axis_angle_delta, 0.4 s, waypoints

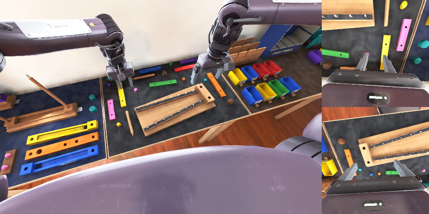R 466 -282 942, 0 0 -100, -9 100 0, 110. L 561 82 866, 0 0 -100, -7 100 0, 43. Base. Camera 122 -14 1369, 48 -9 -87, -19 -98 0

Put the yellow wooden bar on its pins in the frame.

right position: 0.0 0.0 0.0
left position: 2.5 4.8 -7.3; rotation: -0.04 -0.13 0.99 2.1
